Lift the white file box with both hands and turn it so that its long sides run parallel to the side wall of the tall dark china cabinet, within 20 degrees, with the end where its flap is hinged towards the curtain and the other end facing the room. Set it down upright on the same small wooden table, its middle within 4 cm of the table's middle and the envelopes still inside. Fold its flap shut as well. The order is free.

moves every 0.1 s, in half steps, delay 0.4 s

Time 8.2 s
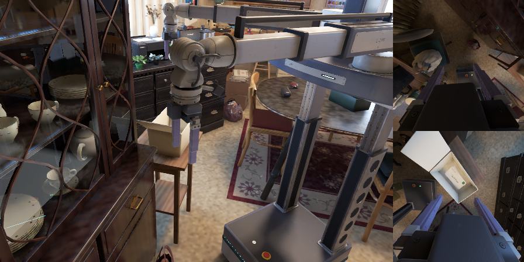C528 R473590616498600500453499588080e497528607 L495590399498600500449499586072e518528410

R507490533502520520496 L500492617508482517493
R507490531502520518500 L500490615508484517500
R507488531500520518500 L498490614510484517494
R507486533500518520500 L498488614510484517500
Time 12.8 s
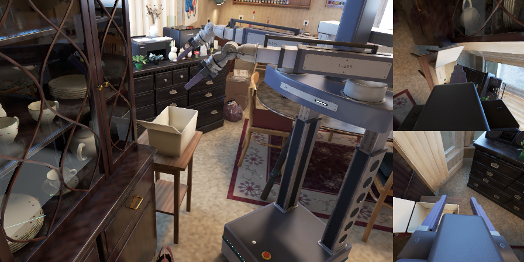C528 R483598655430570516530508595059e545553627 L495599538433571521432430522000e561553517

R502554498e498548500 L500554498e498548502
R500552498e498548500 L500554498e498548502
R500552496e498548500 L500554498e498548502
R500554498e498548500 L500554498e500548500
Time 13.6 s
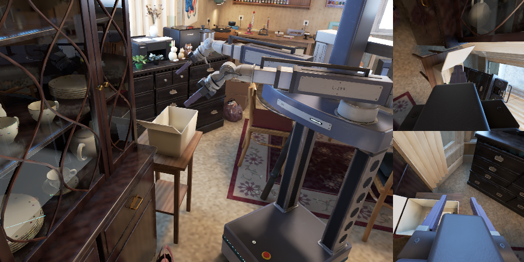C528 R483618655430570516530508595059e545573627 L495619538433572521432430522000e560573517

R500552498e498548500 L500552498e498548500
R500552498e498548500 L500552498e500548502
R500554498e498548500 L500554498e498548502
R500552498e498548500 L500552498e498548500
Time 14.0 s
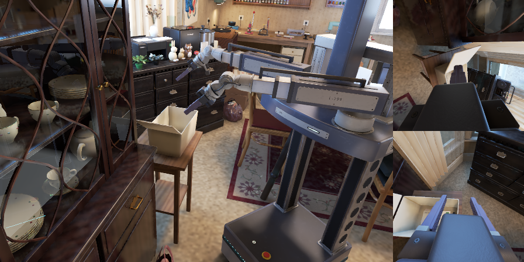C528 R483628655430570516530508595059e545583627 L495629538433571521432430522000e561583517

R500552498e498548500 L500554498e500548500
R500552496e500548498 L500552498e500548500
R502552498e500548498 L500552498e500548500
R500552498e500548500 L500552498e500548500
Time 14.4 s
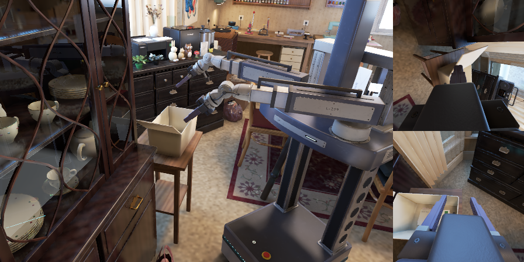C528 R483639655430570516530508595059e545593627 L495639538433571521432430522000e561593517

R500552498e500548500 L502554498e500548500
R500550498e500548498 L502552498e502548500
R502550498e500548498 L500552496e500548500
R502548498e500548498 L500548496e500548500
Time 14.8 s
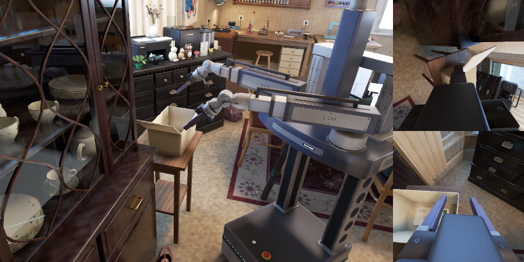C528 R483648655430570516530508595059e545603627 L495649538433571521432430522000e560603517

R500544498e502548498 L500544498e504548498
R500538498e504546498 L500538498e506546499
R500530498e502536498 L500530498e504536500
R500520498e500524498 L500520498e502524500
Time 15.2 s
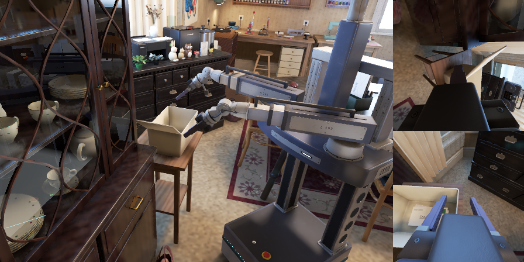C528 R483658655430570516530508595059e545613627 L495659538433571521432430522000e561613517

R500510498e500514498 L500510498e502514500
L500504498
hold
hold
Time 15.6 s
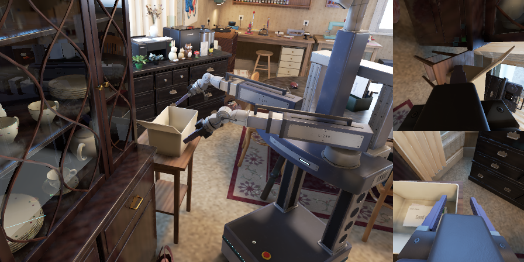C528 R483666655429569516530508595059e546622627 L495667538432570521433429521000e561622517

hold
R500504498500500496500 L482494500502498504500
R500512498499500492500 L462488502503498506500
R498520498495498485500 L439482510505500511500
R498526498494498481500 L428476519505500513500
R496534498495498475500 L425474540505500515500
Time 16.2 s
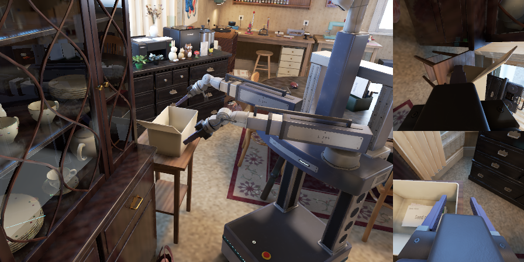C528 R483667655429569516530508595059e546624627 L495668538432570521433429521000e561624517

R494538497493498471496 L433470559504500517500
R492540499491498467500 L463456563508500523500
R492538499490498465489 L492440555509500529500
R494534497490498463500 L516430556511500533500
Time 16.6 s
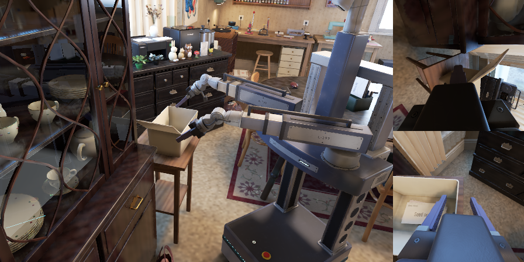C528 R483672655437576514530508595059e540624629 L482664541427564523439423519000e550624520

R498530496490496463487 L525430567511500533500
R500526498490496465500 L530438580509500529500
R502520496489498467493 L531450590508500523500
R504514496491498471500 L532470594
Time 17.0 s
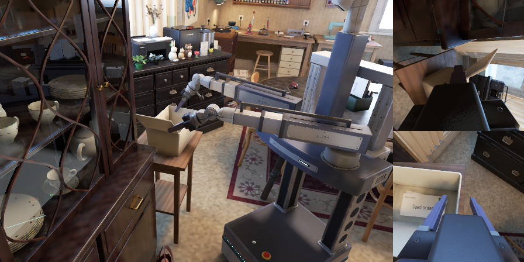C528 R481679655453588509530507595053e530624633 L476657551419553525449415516000e550624527

R504510496491498473493 L532490596504502504500
R504506496491498475500 L529510589501508494500
R504502496493498475497 L522526581502514484500
R504498496496500481500 L521538569502520476500
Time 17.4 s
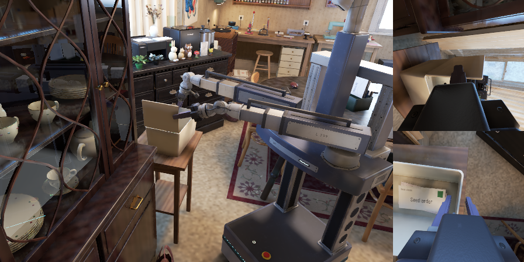C528 R481685654475597502530506595033e517624638 L481646567410535527467406511000e559624538

R504496498497500490486 L522542557503524472500
R502496498498500496500 L521544546505526470500
R500496498498500498486 L520542542505526470500
L520538540507526469500
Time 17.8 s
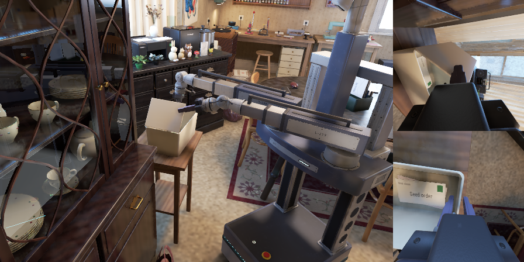C528 R482687654493600495529506595023e507624641 L486647585413537532465407511000e562624551

L526532543509526469512
L532526544511526469500
L536518544511526471526
L538512544513524471500
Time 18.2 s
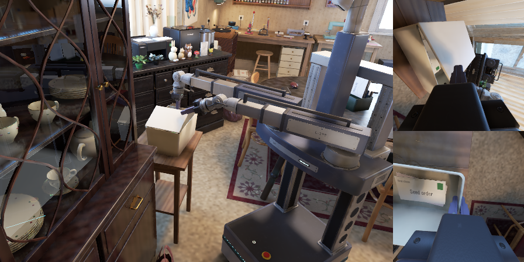C528 R482687654498600494530506595004e504624642 L490657597430552548448416516000e555624553

L538506544513522471538
L536504540513518471500
L529500533511514475531
L523500527508510481500
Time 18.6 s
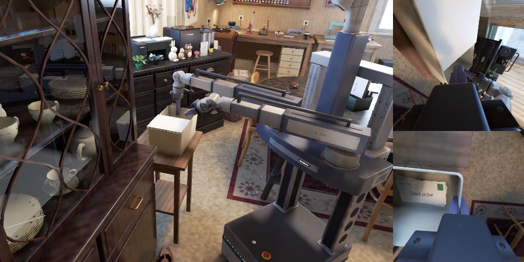C528 R482687654498600494530506595004e504624642 L496662605448560561436425520004e549624553

L518498522506508485518
L514498516503506488500
L509498511503504492500
hold
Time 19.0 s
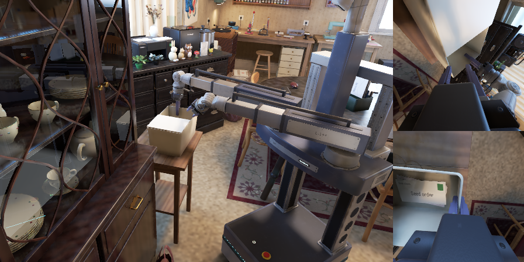C528 R482687654498600494530506595004e504624642 L503663613468562572426437522040e544624555

hold
hold
hold
hold
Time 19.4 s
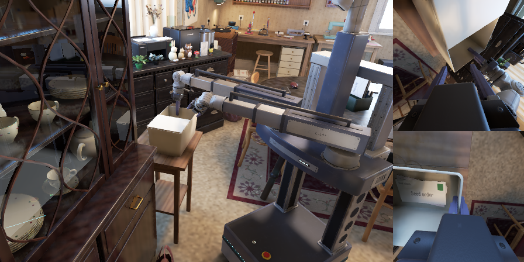C528 R482687654498600494530506595004e504624642 L505663617477562575422442524058e541624557

hold
hold
L500498496
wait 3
L500506500496500496500
L500516502491498491500
L500528502485494486500
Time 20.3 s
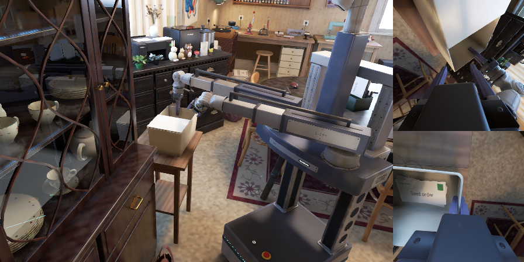C528 R482687654498600494530506595004e504624642 L506663617477562575422443524058e541624557

L500534502482492484500
L500540502476490481500
L498542504474490481495
L498542504470490483500
L498540504470492483487
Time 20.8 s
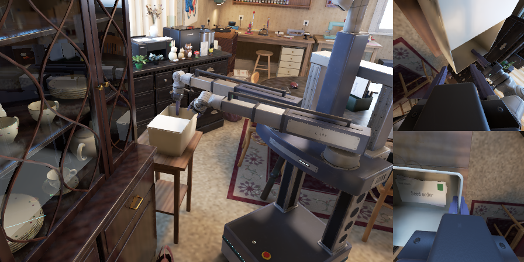C528 R482687654498600494530506595004e504624642 L506667617480569570417450526058e539624561

L498538504467492485500
L500534504467494485480
L500530502467494487500
L498524498469494487491
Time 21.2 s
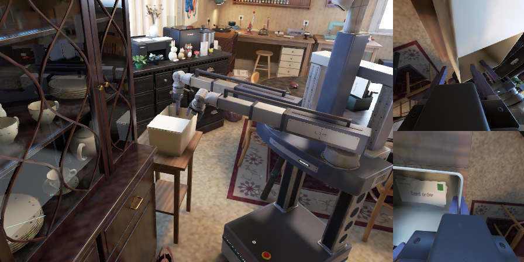C528 R482687654498600494530506595004e504624642 L505675618485581557411464528058e536624569

L500518496471496489500
L500514496475498491496
L502508496481498494500
L502504496486498495500
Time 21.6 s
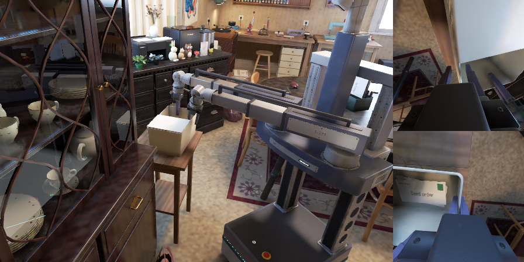C528 R482687654498600494530506595004e504624642 L505682619492593537407480529034e530624581

L500502496492500497500
hold
L500498500
L500498500500500500476
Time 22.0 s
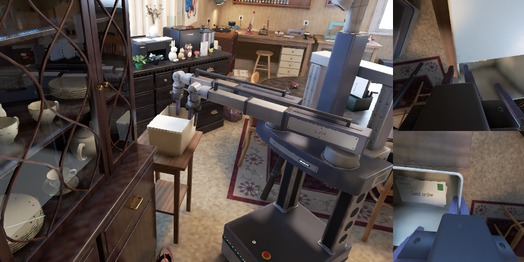C528 R482687654498600494530506595004e504624642 L505685619497598519405492529023e526624592

hold
L500498498
hold
hold
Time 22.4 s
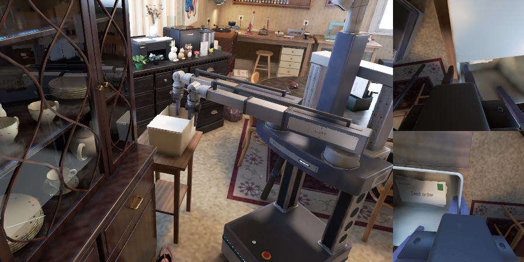C528 R482687654498600494530506595004e504624642 L505686619498599516405494530023e526624593

hold
hold
hold
hold
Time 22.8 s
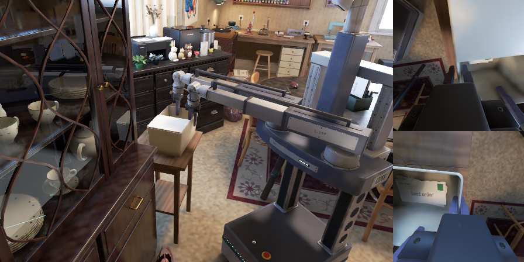C528 R482687654498600494530506595004e504624642 L505686619498599516405494530015e526624593

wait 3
R500488498e500490500 L500488498e500490500
R500472498e500474500 L500472498e500474500
R500450498e500460502 L500452498e500460498
R500438498e504452504 L502438496e502452498
R502430498e506450505 L502430498e505450494
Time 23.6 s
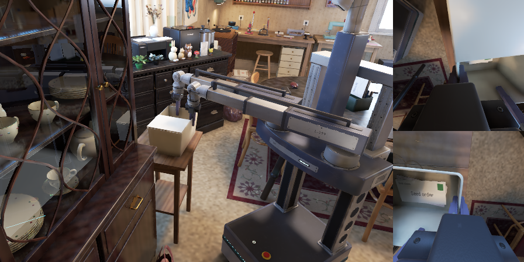C528 R482687654498600494530506595004e504624642 L505686619498599516405494530004e526624593

R500434500e504452504 L500432498e504452496
R500438500e504452504 L500438498e502452498
R500452500e504456502 L500450498e502456502
R500470498500498504500
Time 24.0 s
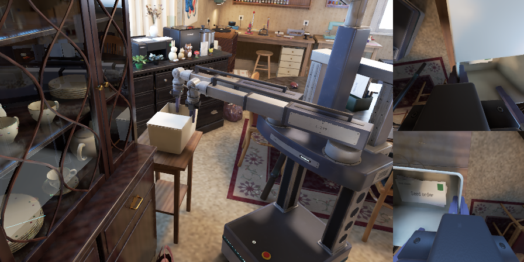C528 R482680654499600494530506595004e504617642 L505679619499599516405494530004e525617592

hold
hold
hold
hold
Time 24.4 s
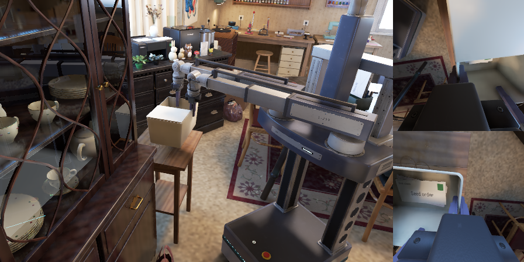C528 R482670654499600494530506595004e504607642 L505669619499599516405494530004e525607592

R502496498500500502500 L500494496
R508496497500506502500 L499494490498506502500
R517496496500514502500 L498496482498514504500
R525496493500522502500 L497496474496522504500
R531496489500528502500 L493496469493528505500
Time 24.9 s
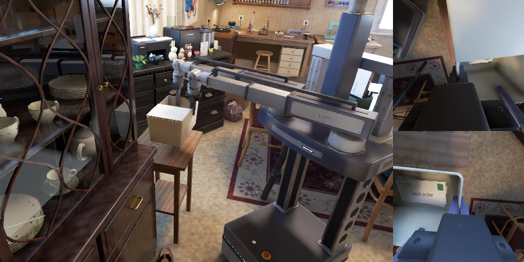C528 R482669654499600494530506595004e504606642 L505668619499599516405494530004e525606593

R536496484500532502500 L490498463491532505500
R540496480500536502500 L486498458489536507500
R541496476500538500500 L484498456489538507500
R541496472500538500500 L480498458487538509500
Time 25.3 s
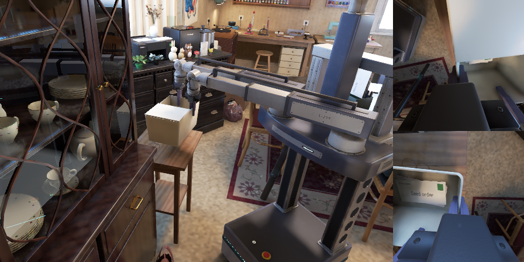C528 R485669653498600494538506592004e507606641 L505668616500599516408494538004e525606590

R537498470500536500500 L478498458487536509500
R536498468498536500500 L476498459489536509500
R534496463498536500500 L474498461489536509500
R532496461498538500500 L470496461489538511500
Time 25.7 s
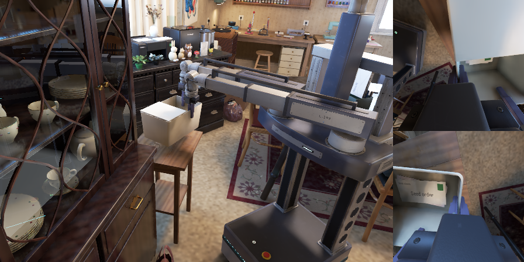C528 R494669649496600495563506578004e518606636 L502668608501599513422493562003e521606584

R529496457498538500500 L468496462491538511500
R527496455498536502500 L466496464491536511500
R525498454498538502500 L465496468491538513500
R521498452498536502500 L463496470493536513500
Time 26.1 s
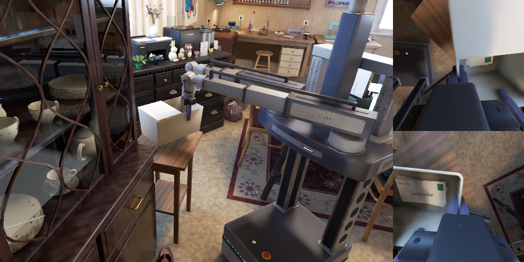C528 R500669644495600497579506561004e523606630 L498669602501600510439493579003e518606581

R517498450498536502500 L461496470493536513500
R514496447498538502500 L459494472495538514500
R512496447498538502500 L458494476495538514500
R508496446498536502500 L456494477497536514500
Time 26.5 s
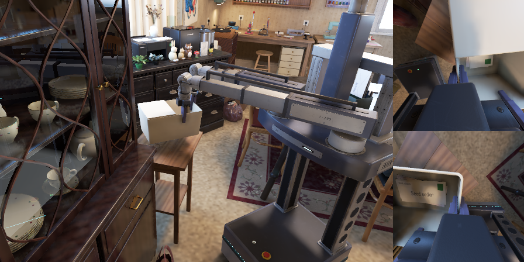C528 R505669636495600499593505537004e529606621 L491669595498600507463493592004e514606577

R504498446498536502500 L456494479497536514500
R502498444498536502500 L454492481498536516500
R499498450498534502500 L459492486499534514500
R496498457498528502500 L465492488501528514500
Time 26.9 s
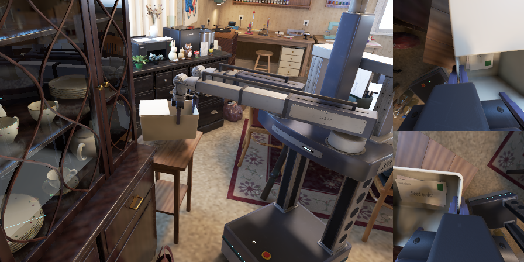C528 R508669625495600500599505511004e533606611 L484669590494600507489493599004e509606573

R497498468498520502500 L473492493501520512500
R497498476500514502500 L479492494501516510500
R499496488500508502500
L494494497
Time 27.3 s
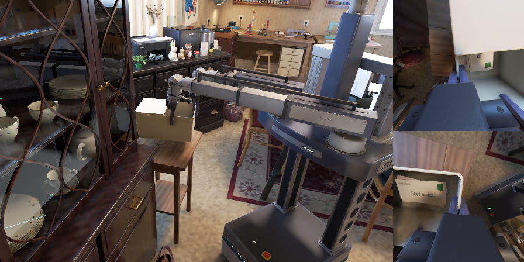C528 R508669615495600501599505485004e534606602 L475669587491599508515493599004e503606570

hold
hold
R502502500e504506502 L498498498e508506499
R504516500e504520502 L498512498e508520499
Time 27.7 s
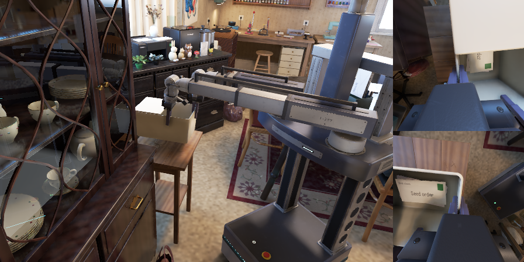C528 R507669610495600502596505474004e534606598 L471668586489599509526494596004e500606568

R504532500e504536502 L500530498e506536499
R502548500e504546502 L498544500e504546500
R502556502e502548502 L498552500e502548502
R502558500e502548502 L498554500e502548502
R504554500e504548502 L500550498e506548501
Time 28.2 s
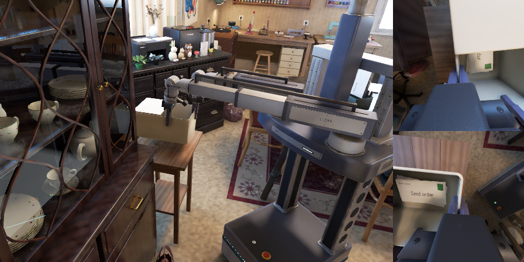C528 R507671609495600501596505474004e534607598 L471670586489599509526494596004e500607568

R504544500e506548501 L500540498e508548497
Re506530501 L500522498e508530497
Le506510499
R502494500
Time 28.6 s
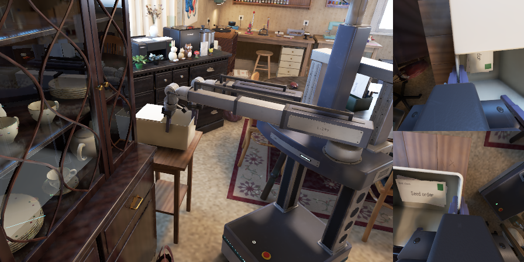C528 R507681610495600501596505473004e533617598 L471680586489599509526494596004e500617569

hold
hold
hold
R502498500500500502532 L498498500502500504532
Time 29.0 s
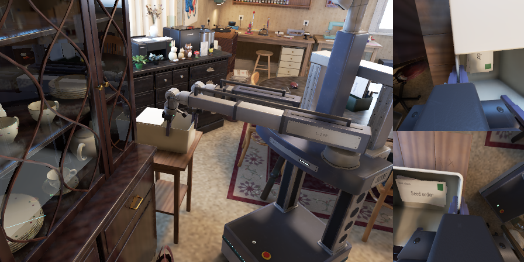C528 R507686609495600501596505474004e534623598 L471685586489599509526494596004e501623568

hold
hold
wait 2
L504496500
hold
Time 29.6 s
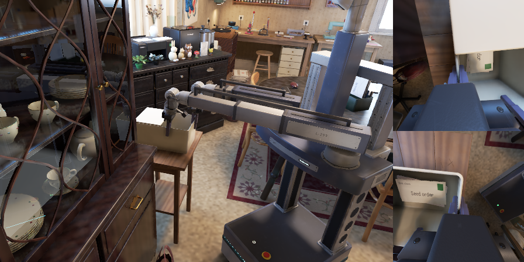C528 R507686609495600501596505473004e534623598 L471685586489599509527494596004e500623568

hold
hold
hold
hold
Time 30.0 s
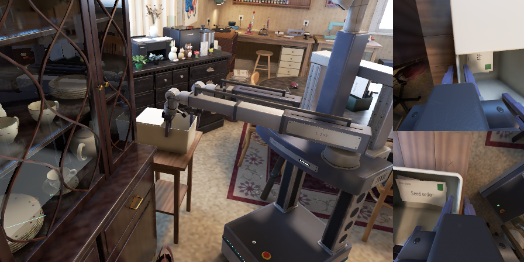C528 R508686610494600501596506473034e534623598 L471685586487599510526494596033e501623568

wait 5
R502494500 L502494500
R502486500e500488500 L502486500e500488502
R500472500e500474500 L502472500e500474502
R500456498e500462498 L500456498e500462500
R500442498e500454498 L500442498e502454498
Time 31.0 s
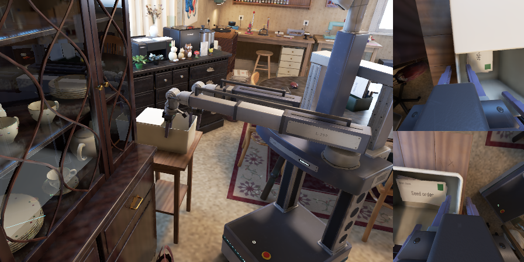C528 R507686610494600501596506474036e534623598 L471685586487599510526494596036e501623568

R502436498e502452498 L500436498e502452498
R500436498e502452498 L500436498e502452498
R500436498e500452498 L500436498e500452500
R500436498e500452500 L500436498e500452500
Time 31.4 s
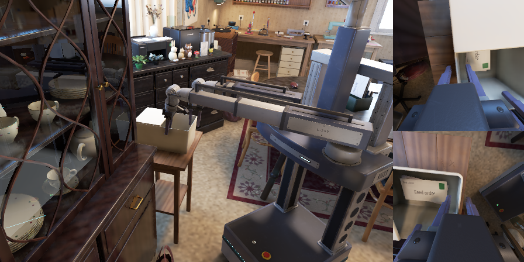C528 R508680610494600501596506474036e534619598 L471679586487599510526494596036e502619568

R502436498e500452500 L502436498e500452500
R502436500e500452500 L502436498e500452502
R500436500e500452500 L502436498e500452502
R500438498e498452500 L500438500e498452502
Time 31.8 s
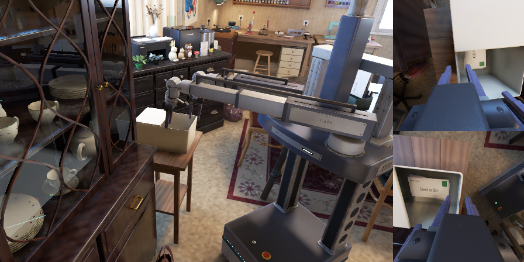C528 R507670610494600501596506474036e535609598 L471669586486598511526493596036e502609568

R500440498e500452498 L500440500e498452504
R500448498e498452500 L500450498e495452506
R500464498e498468500 L500464498e496468504
L500484498
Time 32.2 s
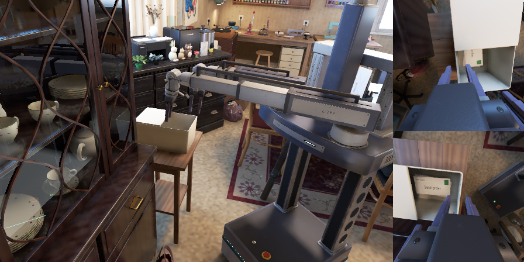C528 R507660610494600501596506474036e535599598 L471659586486599511526493596036e502599568

hold
hold
hold
hold
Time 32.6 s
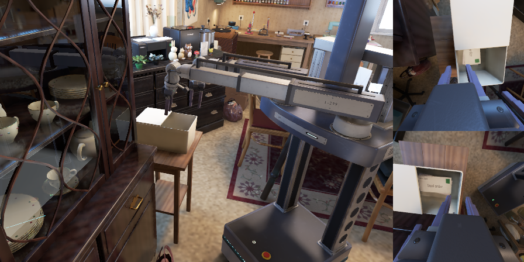C528 R507652610494600501596506474036e534589598 L471651586487599510526494596036e501589568

hold
hold
hold
hold
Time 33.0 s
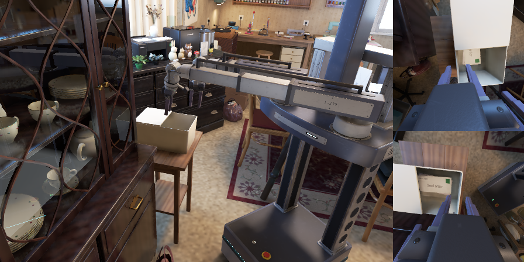C528 R507652610494600501596506474036e534589598 L471652586487599510526494596036e501589568

hold
hold
hold
hold
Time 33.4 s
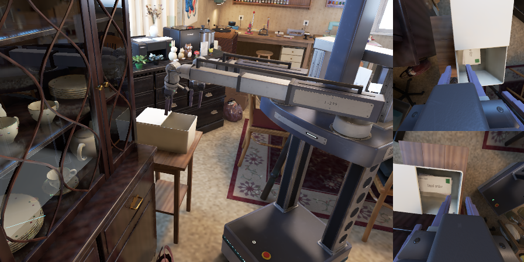C528 R507652610494600501596506474036e534589598 L471652586487599510526494596036e501589568

done
